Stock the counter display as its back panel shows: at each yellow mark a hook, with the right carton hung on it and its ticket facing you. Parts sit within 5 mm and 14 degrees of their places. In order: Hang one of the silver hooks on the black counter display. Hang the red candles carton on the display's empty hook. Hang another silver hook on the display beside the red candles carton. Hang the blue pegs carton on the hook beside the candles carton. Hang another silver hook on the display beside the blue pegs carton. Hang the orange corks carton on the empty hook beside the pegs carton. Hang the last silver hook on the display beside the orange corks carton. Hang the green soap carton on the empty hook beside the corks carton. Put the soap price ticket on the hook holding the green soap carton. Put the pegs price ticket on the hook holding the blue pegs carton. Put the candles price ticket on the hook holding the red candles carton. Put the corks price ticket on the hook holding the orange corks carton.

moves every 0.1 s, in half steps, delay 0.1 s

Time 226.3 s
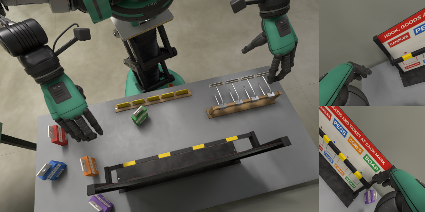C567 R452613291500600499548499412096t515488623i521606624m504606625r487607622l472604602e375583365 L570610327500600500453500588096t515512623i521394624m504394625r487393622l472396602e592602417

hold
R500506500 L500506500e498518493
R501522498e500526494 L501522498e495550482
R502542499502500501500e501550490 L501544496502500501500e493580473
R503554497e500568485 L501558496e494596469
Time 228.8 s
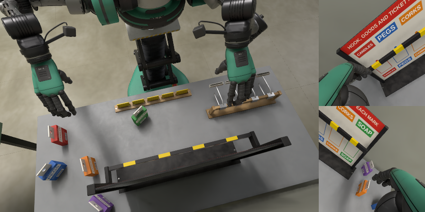C567 R424629315500600499522499402096t515488623i521606624m504606625r487607622l472604602e369609402 L548627318500600499478501598096t515512623i521394624m504394625r487393622l472396602e586636386

hold
hold
hold
hold
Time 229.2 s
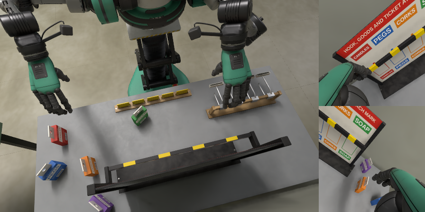C567 R422629315500600499521499402096t515488623i521606624m504606625r487607622l472604602e368609403 L546627317500600500479500598096t515512623i521394624m504394625r487393622l472396602e586636386

hold
hold
Li501500500r500508501l500501501
Li502500500m501500500r500538496l502520507
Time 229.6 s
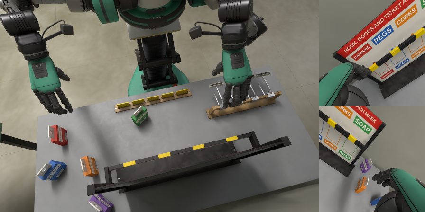C567 R423629315500600499521499402096t515488623i521606624m504606625r487607622l472604602e369609403 L547627317500600499479500598096t515512623i521394624m504394625r487393622l472396602e586636386

Li502500500m502500500r502563471l505552498
Lr502554450l507563471
Lr502527451l505542452
Lr501505472
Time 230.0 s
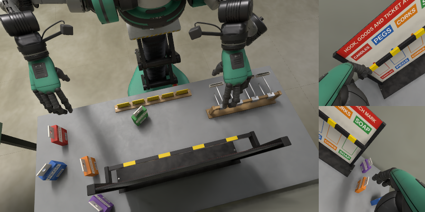C567 R423629315500600499521499402096t515488623i521606624m504606625r487607622l472604602e369609403 L547627317500600499479500598096t515512623i523394624m506394625r489459584l478457589e586636386

Ll500500484
Ll501500498
L510510509499500496500t500495501i501509501m500506500r500500499l501499497e518502511
L529532523497502489500t500489501i501514501m500511500e546502534
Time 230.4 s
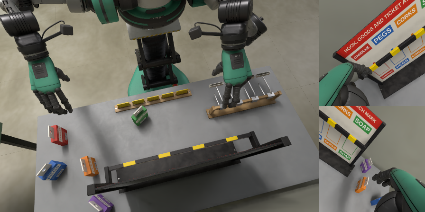C567 R423629315500600499521499402096t515488623i521606624m504606625r487607622l472604602e369609403 L547627317500600499479501598096t515512623i523395624m506394625r490460567l479462563e586636386

L548552535495502482500t500489501i500514501m500512500e572502561
L562566545494502477500t500487500i500511500m500512500e576512574
L565572550495502476500t500488500i500511500m500512500e568524580
L566578551497504476500t500487500i500510500m500512500
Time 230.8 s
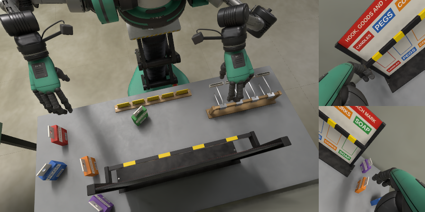C567 R423629315500600499521499402096t515488623i521606624m504606625r487607622l472604602e368609403 L557638324513599496480507598072t515498624i524412626m506409625r490460566l479461559e598637396

L565574550495504476500t500494500i500504500m500506500
L566576551495502476500t500496500i500503500m500505500
L566574551495502474500t499500500i500501500m500501500
L566574551495502474500t500490499i500506499m500505499r500500498l500500499
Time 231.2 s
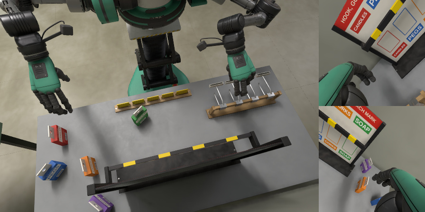C567 R423629315500600499521499402096t515488623i521606624m504606625r487607622l472604602e368609403 L571653334530595491484514598055t515489624i524419626m506418625r490460566l479461559e609642414

L565576550495504476500t500499500i500501500m500502500r500499500l500501500
L565576550495504476500t501492500i500504500m500505500r500500499
L567576549495502476500t500502500i500498500m501500500r500500501l500500501
L567576549495502476500
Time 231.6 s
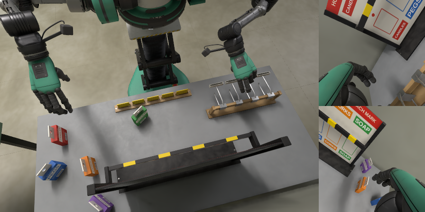C567 R423629315500600499521499402096t515488623i521606624m504606625r487607622l472604602e368609403 L585668344546588486490521597045t515483624i524423625m506422625r490460566l479461559e617640435

L561570547495502476500m500498500
L551560540495502480500
L534540527498502487500
L517520513
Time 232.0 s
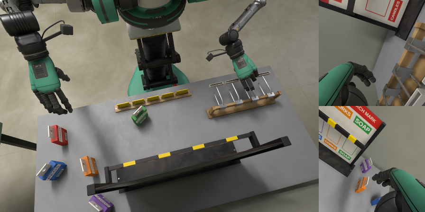C567 R423629315500600499521499402096t515488623i521606624m504606625r487607622l472604602e368609403 L598682353560578482495526597050t515485624i524421625m506421625r490460566l479461560e618632452

L505504504
hold
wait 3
L501498498
hold
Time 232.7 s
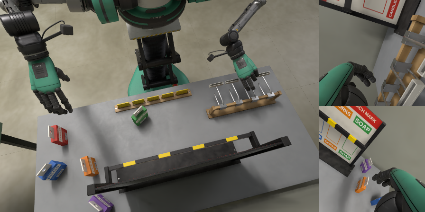C567 R423629315500600499521499402096t515488623i521606624m504606625r487607622l472604602e368609403 L598683353560578483495525597050t515485624i524421625m506421625r490460566l479461560e618631452

L500498500498500499500
hold
hold
L500500500
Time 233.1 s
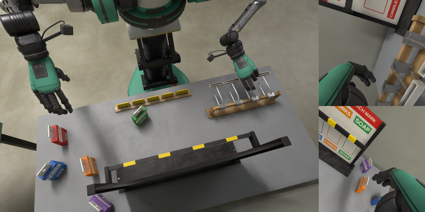C567 R423629315500600499521499402096t515488623i521606624m504606625r487607622l472604602e368609403 L598683353560578482495526596050t515485624i524421625m506421625r490460566l479461560e618631452

L504508487t500495500i500505500m500505500
L511520462
L517532442502500501500t500495500i500505500m500505500
L522538431502498499500t500496500i500504500m500505500
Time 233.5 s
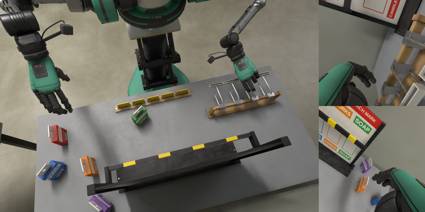C567 R423629315500600499521499402096t515488623i521606624m504606625r487607622l472604602e368609403 L600685348560578482495526596042t515482624i524425625m506425625r490460566l479461560e618637448

L527540443t500497500i500504500m500505500
L529544465t500497500i500504500m500505500
L531542486t500497500i500504500m500505500
L529540500t500497500i500504500m500505500
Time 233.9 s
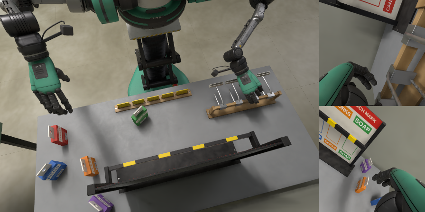C567 R423629315500600499521499402096t515488623i521606624m504606625r487607622l472604602e368609403 L604693338561578484494525597034t515478624i524429625m506430625r490460566l479461560e617643443

L522528504t500496500i500504500m500505500
L510516503i500504500m500505500
Lt500496500i500504500m500505500
Lt500496500i500504500m500505500
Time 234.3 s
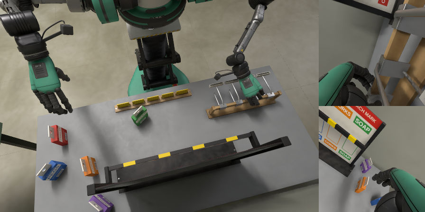C567 R423629315500600499521499402096t515488623i521606624m504606625r487607622l472604602e368609403 L609699338561578484494525597024t515474624i524434625m506436625r490460566l479461560e616644444

Lt500496500i500504500m500505500
Lt500501500i500504500m500505500
Li500505500m501500500
Li500505500m500499499
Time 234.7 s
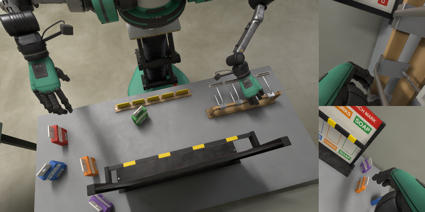C567 R423629315500600499521499402096t515488623i521606624m504606625r487607622l472604602e368609403 L609699338561578484494525597018t515473624i524439625m506441626r490460566l479461560e616644444

Rr500499500 Li500503500
Ri501500500m501500500r500480501l501492504 Lt500494499i499501499m500504499r500500499l500500499
Ri502500500m502500500r501448487l503463506 Li499501499r500500497l500500497
Rr502437457l507439486
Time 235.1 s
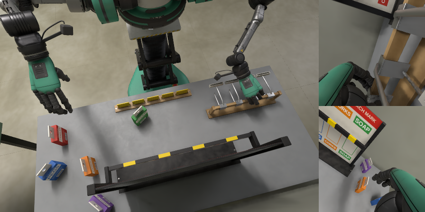C567 R423629315500600499521499402096t515488623i521606624m504606625r487602622l472603603e368609403 L609699338561578483494525597018t515474624i524441626m506440625r490460566l478461560e616644444

Ri502500500r502458447l506446460 Li500502499r500500497
Rr502485460l505473455 Lr500499498l501499498
Rr501498487l501496473 Lr500499498
Rr500500498l500500491 Lm499504498r500499498
